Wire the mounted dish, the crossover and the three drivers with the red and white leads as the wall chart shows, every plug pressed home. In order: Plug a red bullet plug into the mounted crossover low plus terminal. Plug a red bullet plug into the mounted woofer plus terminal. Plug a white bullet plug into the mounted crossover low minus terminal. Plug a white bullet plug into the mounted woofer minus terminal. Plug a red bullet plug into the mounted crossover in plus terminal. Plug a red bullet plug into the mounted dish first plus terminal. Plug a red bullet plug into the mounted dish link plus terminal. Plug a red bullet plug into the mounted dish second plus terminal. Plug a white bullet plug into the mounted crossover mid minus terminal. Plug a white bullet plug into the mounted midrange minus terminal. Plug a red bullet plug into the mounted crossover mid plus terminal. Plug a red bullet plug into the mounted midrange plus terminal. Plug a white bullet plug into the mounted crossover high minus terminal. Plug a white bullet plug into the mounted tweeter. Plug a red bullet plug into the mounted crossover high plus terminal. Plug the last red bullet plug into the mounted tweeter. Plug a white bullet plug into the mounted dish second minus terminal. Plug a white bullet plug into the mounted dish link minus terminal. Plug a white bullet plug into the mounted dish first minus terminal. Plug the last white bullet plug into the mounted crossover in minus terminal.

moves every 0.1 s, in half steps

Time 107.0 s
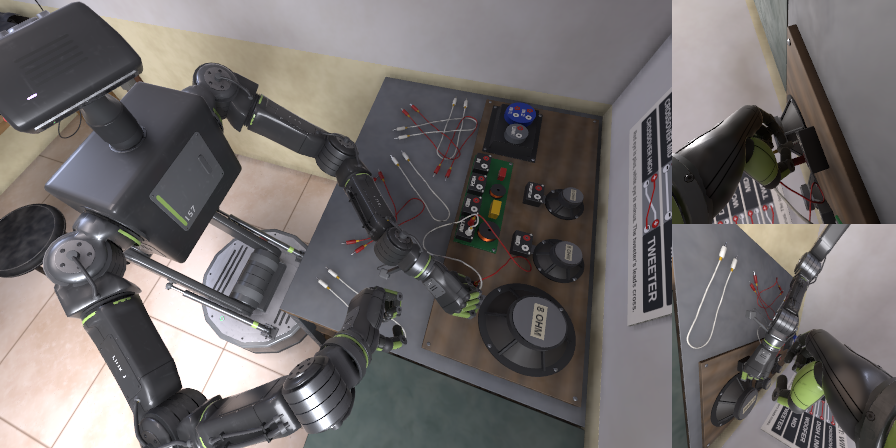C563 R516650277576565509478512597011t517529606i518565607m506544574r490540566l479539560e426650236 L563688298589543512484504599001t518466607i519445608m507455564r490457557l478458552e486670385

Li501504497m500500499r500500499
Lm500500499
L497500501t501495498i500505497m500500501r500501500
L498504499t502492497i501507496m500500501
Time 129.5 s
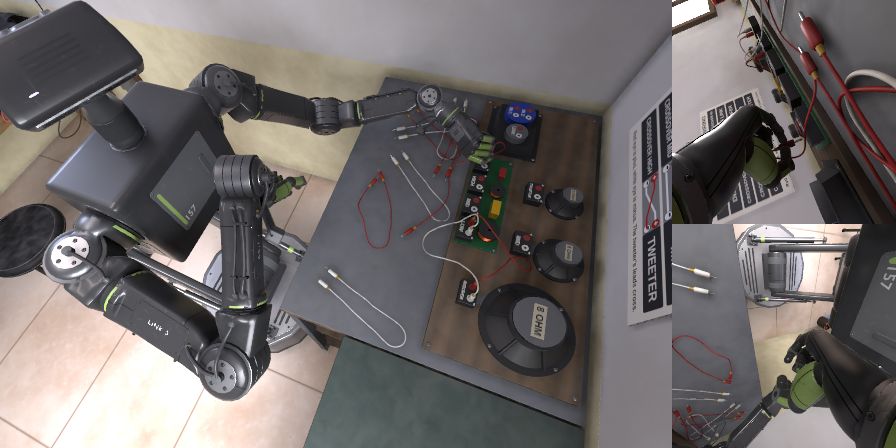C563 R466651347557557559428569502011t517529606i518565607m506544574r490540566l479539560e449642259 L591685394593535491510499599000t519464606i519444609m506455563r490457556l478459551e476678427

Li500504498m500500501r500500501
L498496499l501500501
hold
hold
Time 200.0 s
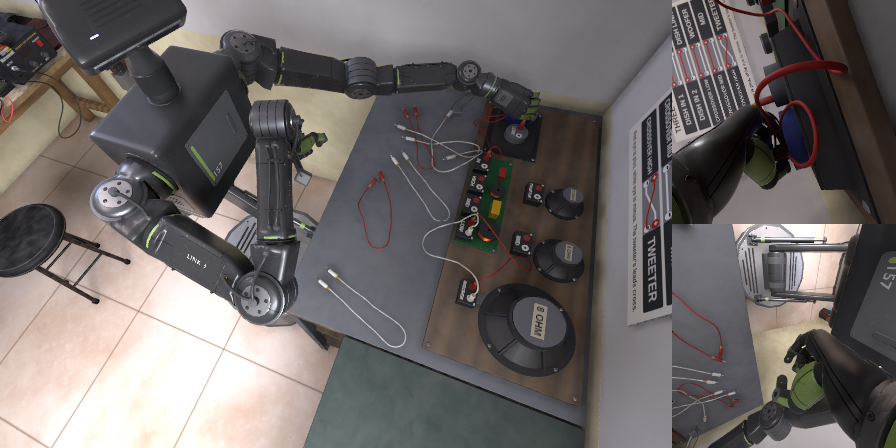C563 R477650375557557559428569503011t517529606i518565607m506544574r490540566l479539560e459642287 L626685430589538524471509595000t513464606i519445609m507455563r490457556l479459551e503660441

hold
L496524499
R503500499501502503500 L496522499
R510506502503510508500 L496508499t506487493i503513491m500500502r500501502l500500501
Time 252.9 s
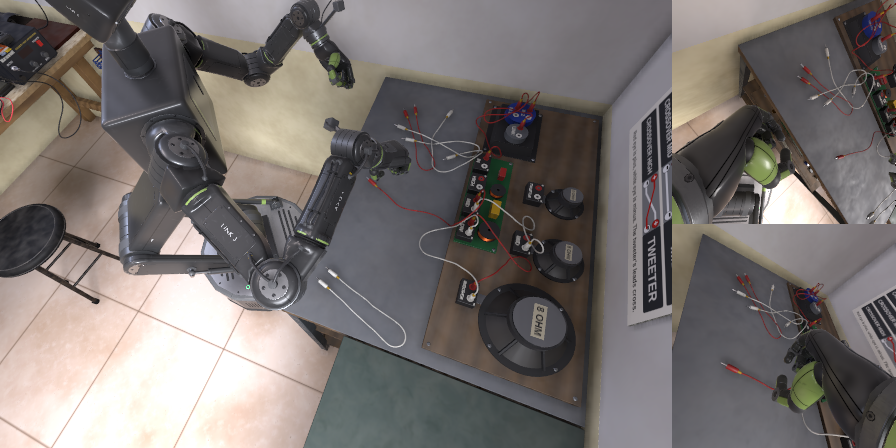C563 R516679373500600503579498561010t517529606i518565608m506543574r490540566l478539560e462650294 L491673450513545412444430456004t517467607i518439608m507457574r490460566l479460559e414686493

R482546501548492537500
R507554499543494532500
R515552495533498524500e487512495
R510540497523500513500
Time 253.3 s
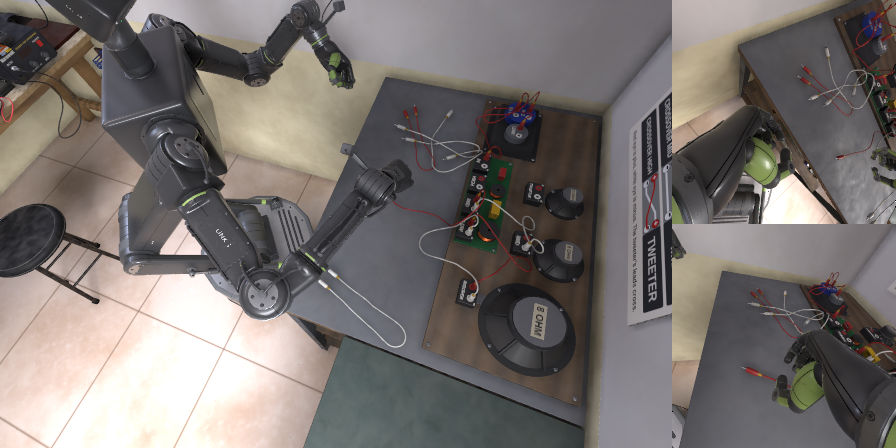C563 R516689374479593530578497563010t517529606i518565608m506543574r490540566l478539560e456652290 L491674449513546412444430456004t517467607i518439608m507457574r490460566l479460559e414686493

R505522498513502505500
R500508500506500502500
R499500502
hold
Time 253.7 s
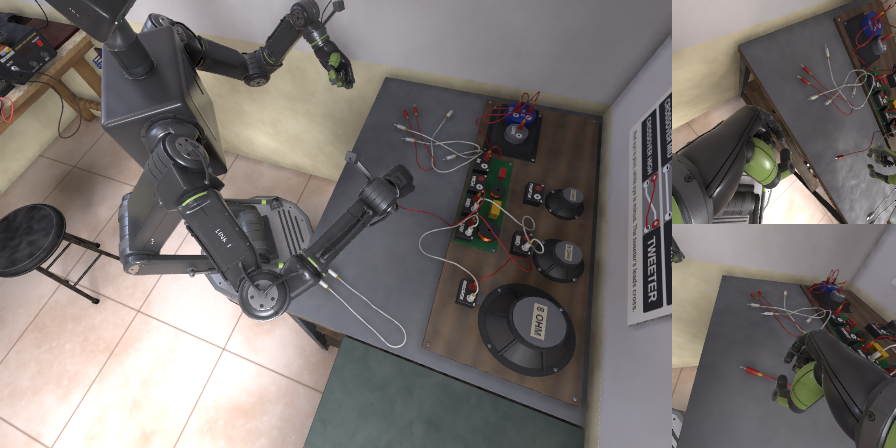C563 R517691374477591534578496563010t517529606i518565608m506543574r490540566l478539560e455653290 L491673450513546412444430456004t517467607i518439608m507457574r490460566l479460559e414686493

hold
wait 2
R484516519
R472534538499500502500
R464542546
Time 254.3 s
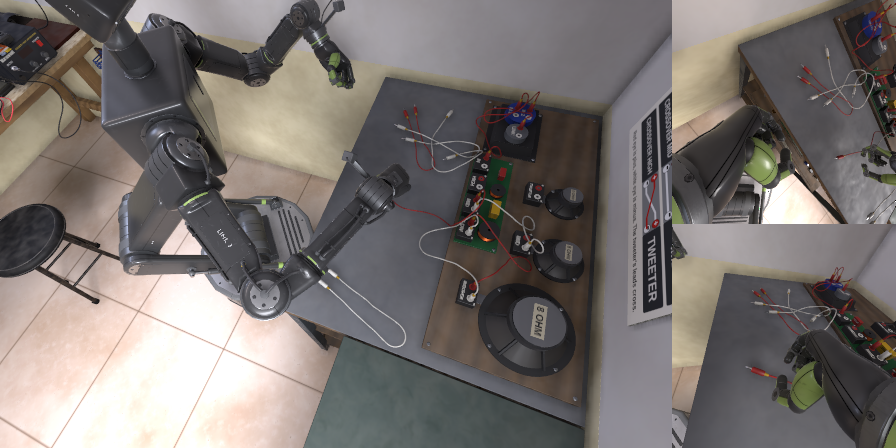C563 R514695378477591534578497563010t517529606i518565608m506543574r490540566l478539560e455655291 L491673449513546412444430456004t517467607i518439608m507457574r490460566l479460559e414686493

R468540543
R477540530
R487536516
R493528506
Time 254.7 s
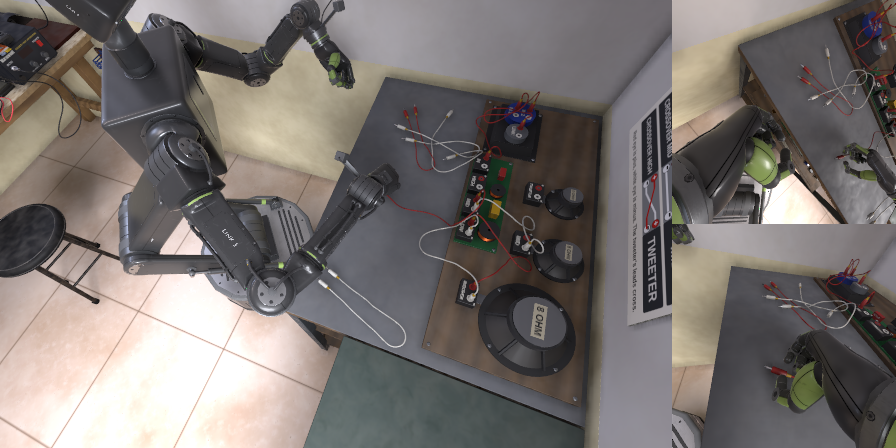C563 R509704384476591534578497563010t517529606i518565608m506543574r490540566l478539560e455660293 L491673450513546412444430456004t517467607i518439608m507457574r490460566l479460559e414686493

R497522501t500505500i500495500
R499514502
R497512501i501495500
Ri501495500
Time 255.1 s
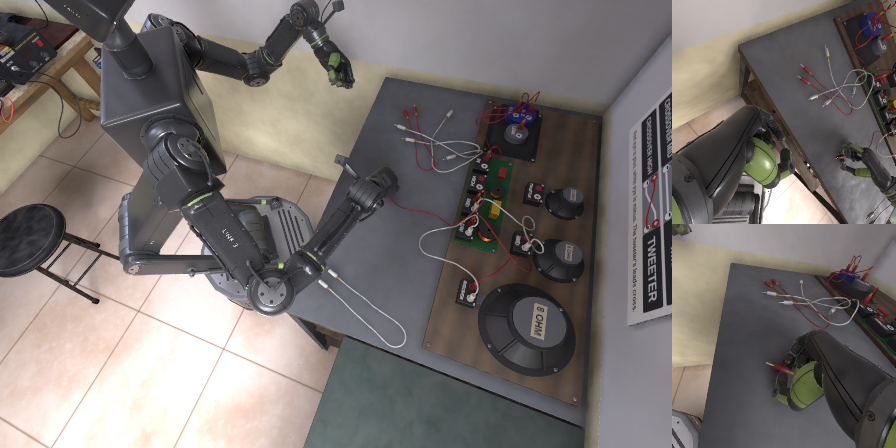C563 R509706384477591534578497563004t519533605i518561608m506543574r490540566l478539560e455661293 L491673449513546412443430456004t517467607i518439608m507457574r490460566l479460559e414686493

Ri501495500
Rt499501501i500495500
Ri499500500
Rt499501500i500498499
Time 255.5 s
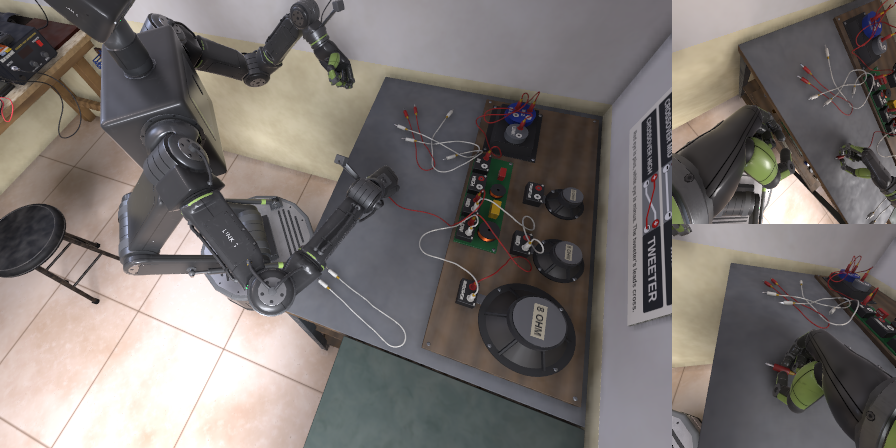C563 R509706385477591534578496563001t519534605i519556608m506543574r490540566l478539560e455661293 L491673450513546412444430456004t517467607i518439608m507457574r490460566l479460559e414686493

Rt500504498i501495497m500500497r500500498l501500497
Rt500506498i502493496r500500497
Ri501493497m500500497r500500497
Rt499506498i501493497m500500497r500500497l501500498
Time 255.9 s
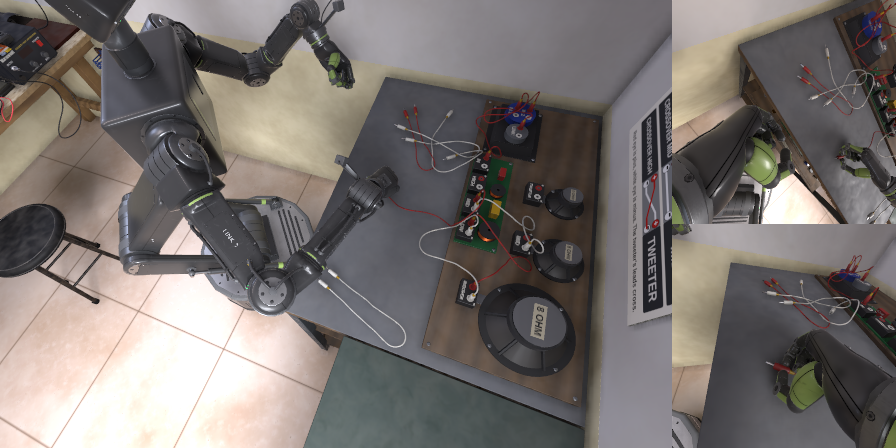C563 R509707384477591534578496563000t519535604i519556607m506543571r490540563l479539557e455661293 L491673450513546412444430456004t517467607i518439608m507457574r490460566l479460559e414686493

R501496496502502501500m500500497r500500497l500500498
R510474491509510499500
R526438483515516495500m500500497r500500497l500500498
R540404475513518490500t500504498i501495498m500500497l500501498
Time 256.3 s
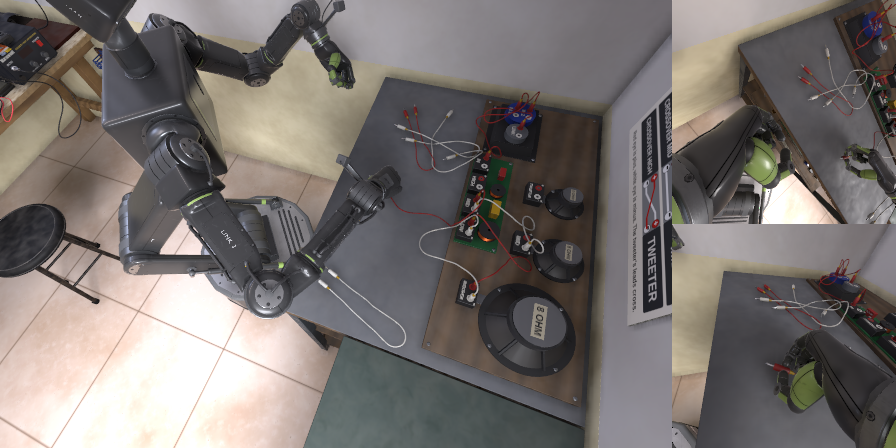C563 R512701383480589540582492557000t518535605i519556607m507543568r490540560l479539554e454658291 L491674450513546412444430456004t517467607i518439608m507457574r490460566l479460559e414686493

R552386472505516487500t500502499i500497499m500500497r500501497l500501498
R562386469497514486500m500501498r500501499l500501498
R570390466489510485500r500502499l500501499
R575398463483506482500t500502499
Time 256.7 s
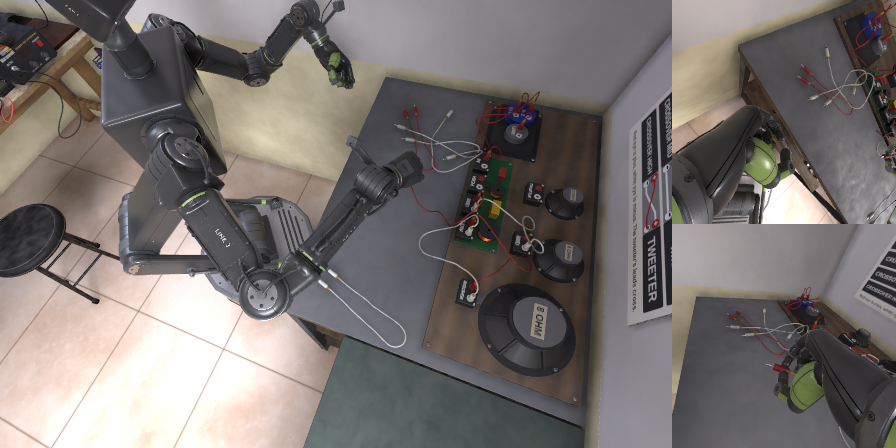C563 R526678376494591541586484549000t518535605i519556608m507544564r490541558l478541552e457652291 L491673450513546412444430456004t517467607i518439608m507457574r490460566l479460559e414686493

R580406461478504480500
R588416458472504478500r499501500
R592430453467502476500t500503498i501496498m500501499r499501499
R598446449461498473500t500504498i501495498l500500499
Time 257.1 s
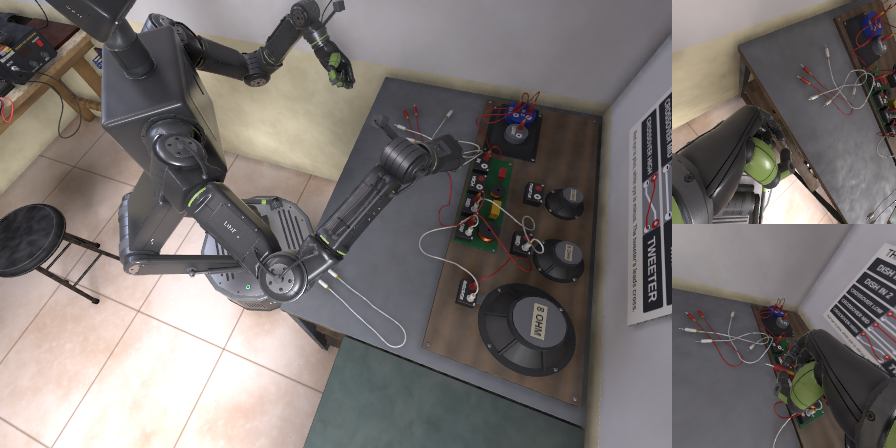C563 R546661366509597522584481551000t518535605i519556608m507544564r490542557l478541552e467648299 L491673449513546412444430456004t517467607i518439608m507457574r490460566l479460559e414686493

R602462446457496472500t500505498i501494497r500501499
R604480445454494470500t501506497
R608500442450494469500t501507496i501493496l500501500
R606522441448494468500
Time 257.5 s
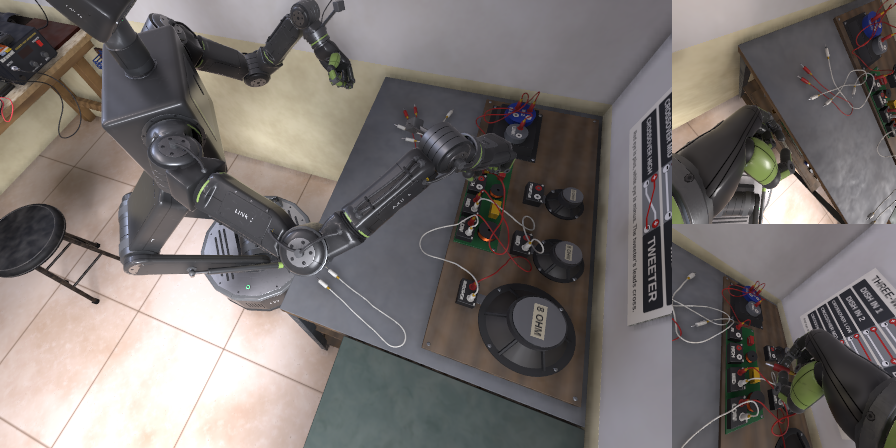C563 R570656353528596492578482560000t518535605i519556608m507545563r490543556l478541551e477642310 L491673450513546412444430456004t517467607i518439608m507457574r490460566l479460559e414686493

R601542442446492467500t501508496i502492496m500500499
R596558444444492467500e519502538
R588570447444494467500e517510539
R580578451443494466500e515524547
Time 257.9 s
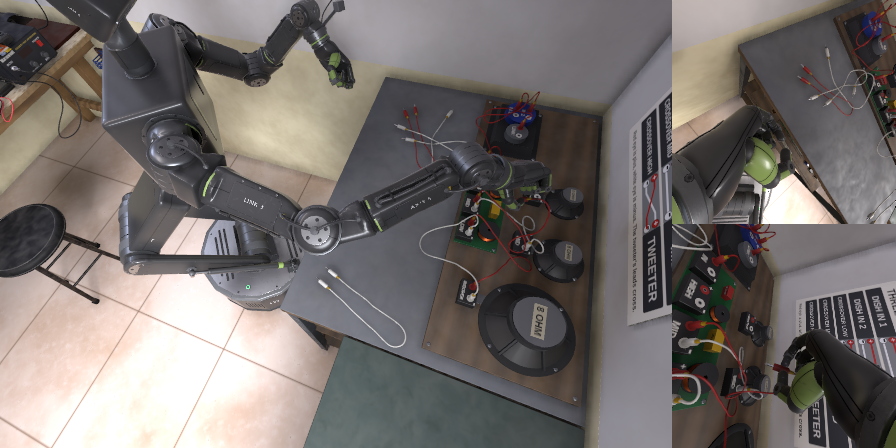C563 R592667339549577460571492570000t518535605i520555608m507545562r490543556l478542551e481642319 L491674449513546412444430456004t517467607i518439608m507457574r490460566l479460559e414686494

R563570463450494469500
R537548478464496477500
R515524491478498485500
R503510497t501507497i500493497
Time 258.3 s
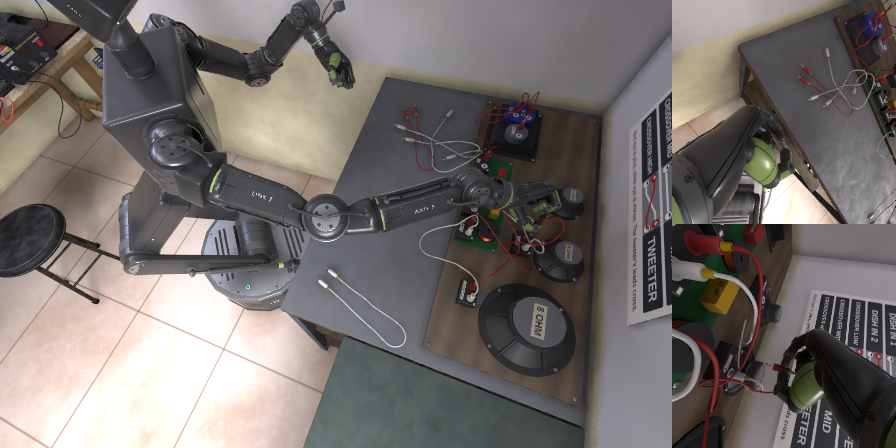C563 R602677333561555443568500573000t518535605i520555608m507545562r490543556l478542551e483647326 L491674450513546412444430456004t517467607i518439608m507457574r490460566l479460559e414686494

R499504502494500498500t500505498i499496498r500500499
Rt500504499i499497499m500500501
R497498501t500504498r500500501l501499500
R496496499501500498500l501499501
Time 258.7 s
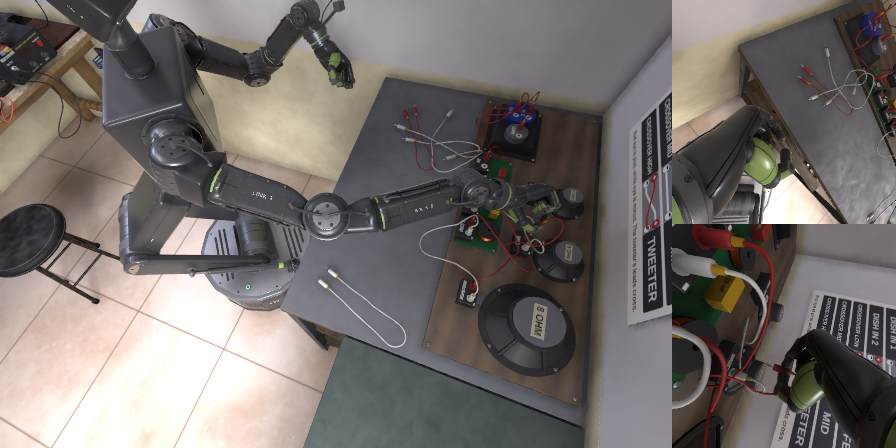C563 R602678333561553442568501573000t518535606i519556608m507545563r490543556l478542551e483647327 L491673450513546412444430456004t517467607i518439608m507457574r490460566l479460559e414686494

Ri501496498m500500501
hold
hold
hold
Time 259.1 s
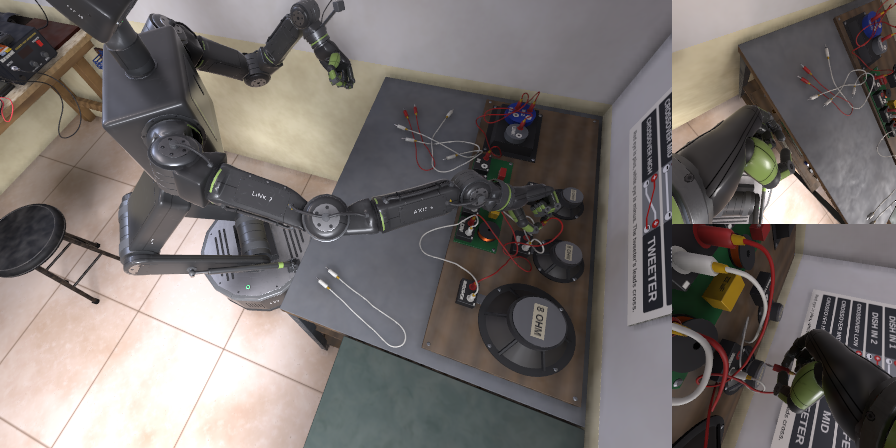C563 R602678332562553442568500573000t518535606i519556609m507545564r490543557l478541552e483647326 L491673450513546412444430456004t517467607i518439608m507457574r490460566l479460559e414686494

hold
R497496503
hold
R497496503
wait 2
R493520501493500486500
R490540504486500475500
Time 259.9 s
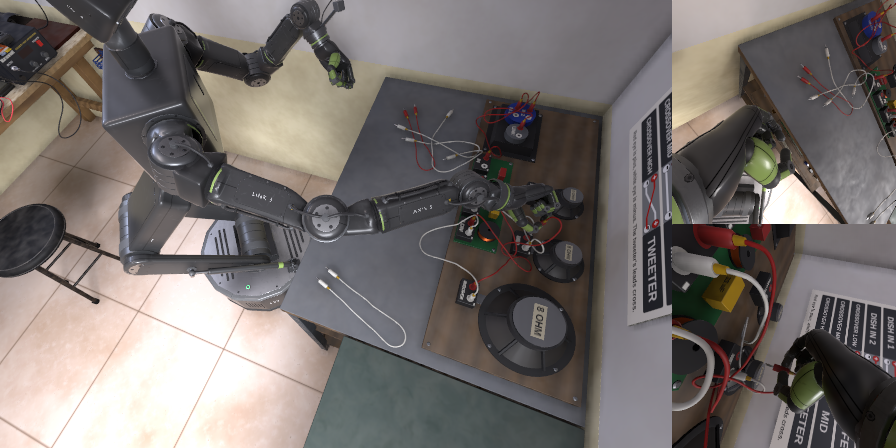C563 R602679333564549441569499573000t518535606i519556609m507545564r490543557l478541552e482649325 L491673450513546412444430456004t517467607i518439608m507457574r490460566l479460559e414686494

R489540506490500481500t501505498
R491524507t501504498
R492512503
hold
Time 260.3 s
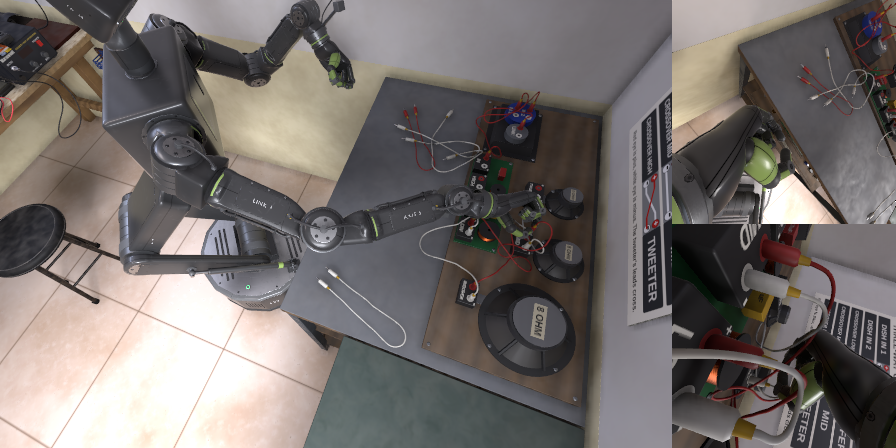C563 R601686333567542439568496573000t519535606i519556609m507545564r490543557l478541552e480656324 L491673450513546412444430456004t517467607i518439608m507457574r490460566l479460559e414686494

hold
R497496501
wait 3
R492504499500490500500
R487512495500482500500
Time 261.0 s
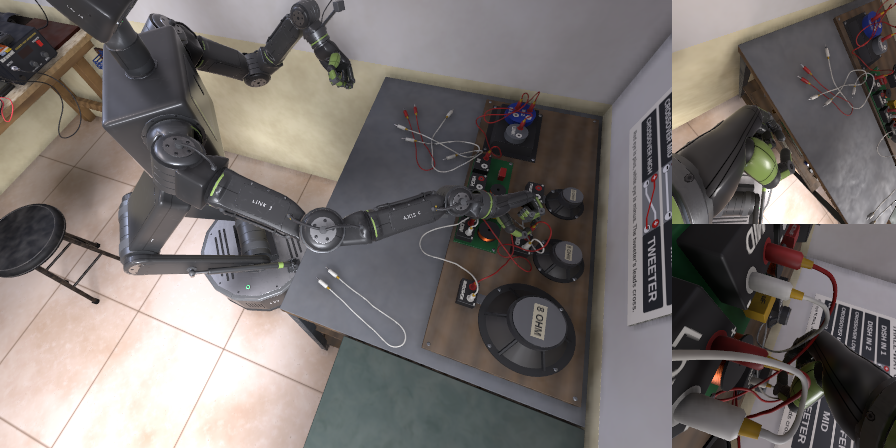C563 R600686334569542441566496575000t519535606i519556609m507545564r490543557l478541552e479656323 L491674450513546412444430456004t517467607i518439608m507457574r490460566l479460559e414686494

R489514491498486499500
R496508499
R505504504
R510500506
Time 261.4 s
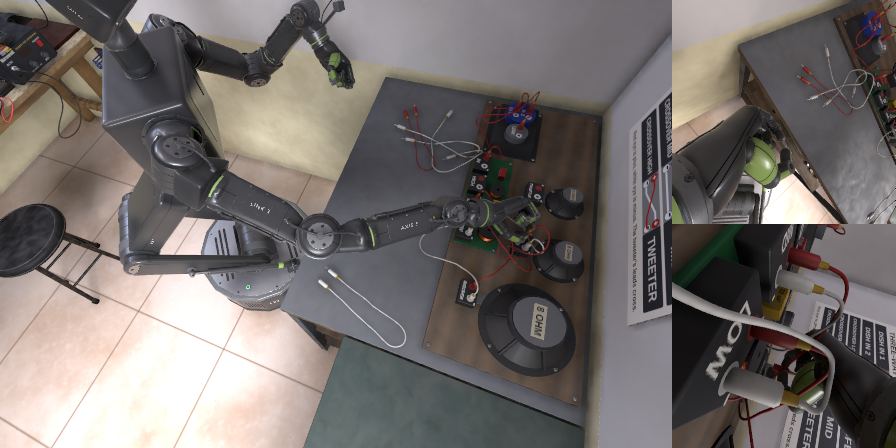C563 R600689333573541445561497579000t519535606i519556609m507545564r490543557l478541552e479656321 L491673449513546412444430456004t517467607i518439608m507457574r490460566l479460559e414686494

R513498505
R513496505
R514496503
R511496504
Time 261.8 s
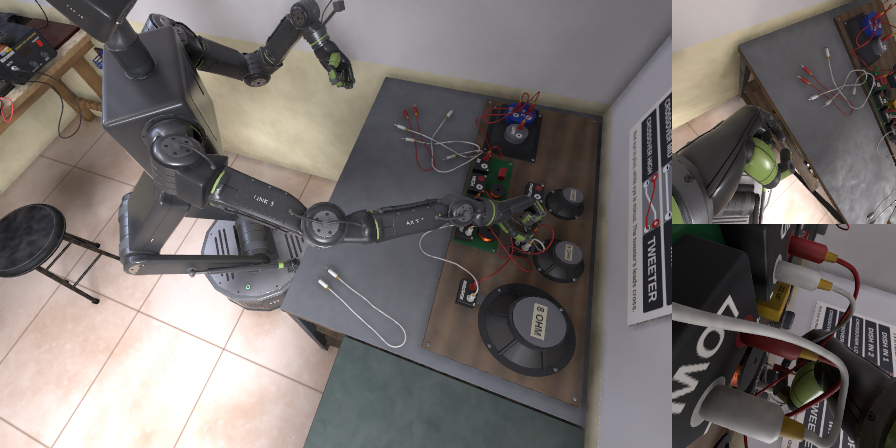C563 R603689334573541445562497579000t519535606i519556609m507545564r490543557l478541552e481654327 L491673450513546412444430456004t517467607i518439608m507457574r490460566l479460559e414686494

R506494502
R497492501
R490490498500500500500
R486490497
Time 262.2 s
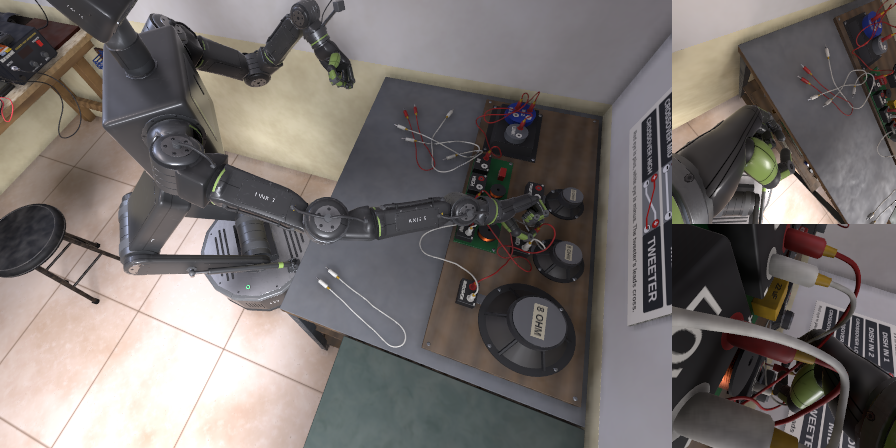C563 R604688334573541445562497579000t519535606i519556609m507545564r490543557l478541552e482653327 L491674450513546412444430456004t517467607i518439608m507457574r490460566l479460559e414686494

R486492497
R486494497
hold
hold
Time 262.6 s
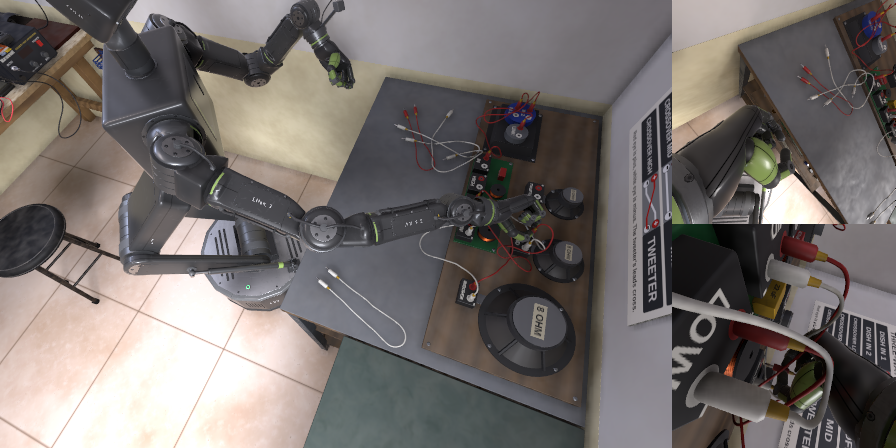C563 R602688333573541445561497579000t519535606i519556609m507545564r490543557l478541552e480654323 L491673449513546412444430456004t517467607i518439608m507457574r490460566l479460559e414686494

hold
hold
R496496499
R496498499
R496502499
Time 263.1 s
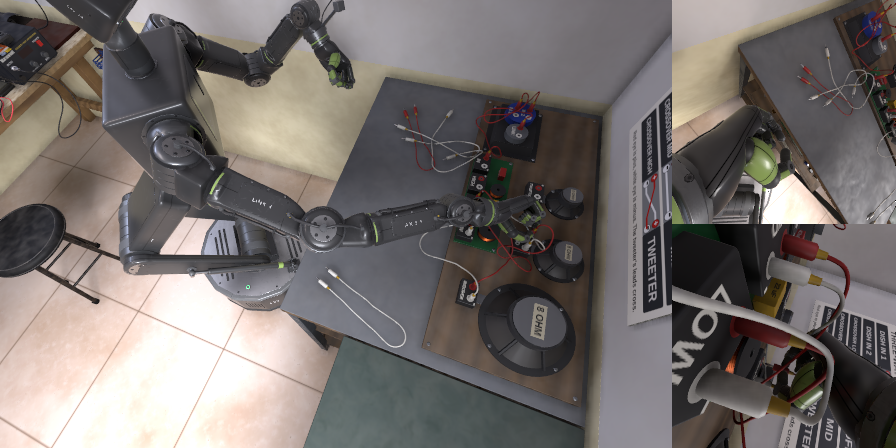C563 R602688333573541445562497579000t519535606i519556609m507545564r490543557l478541552e480654323 L491673450513546412444430456004t517467607i518439608m507457574r490460566l479460559e414686494

R497506501
R497508501
R497508503
hold
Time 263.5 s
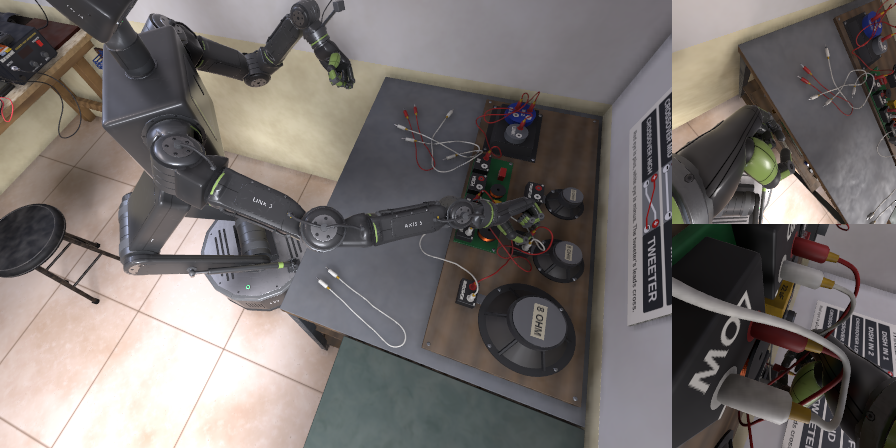C563 R602690333573541445562497579000t519535606i519556609m507545564r490543557l478541552e480655324 L491673450513546412444430456004t517467607i518439608m507457574r490460566l479460559e414686494

hold
hold
R497504501t501506497i501494497
R497508501t501510495i501491495
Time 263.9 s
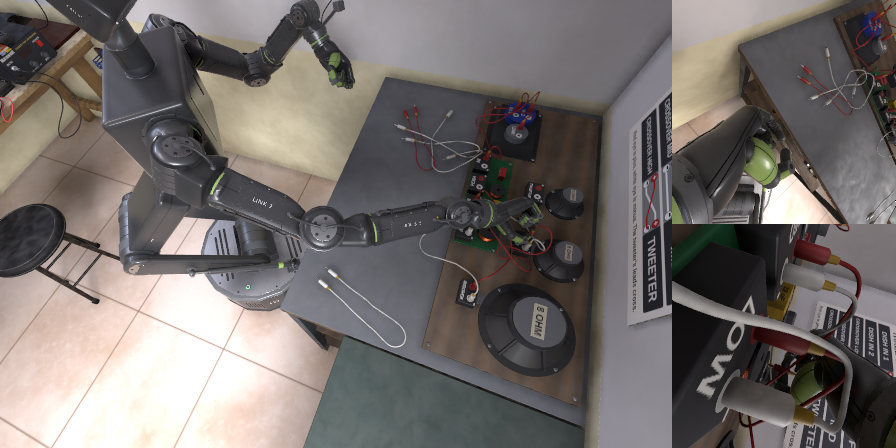C563 R602690333573541445561496579000t518535605i519556608m507545564r490543557l478541552e480656324 L491673450513546412444430456004t517467607i518439608m507457574r490460566l479460559e414686494

R495510502t502512494i502489494r500500499l500500499
R495512502t502514493i502488493m500500499
R496516500t503515492i503486492
R498518499t503516490i502484489
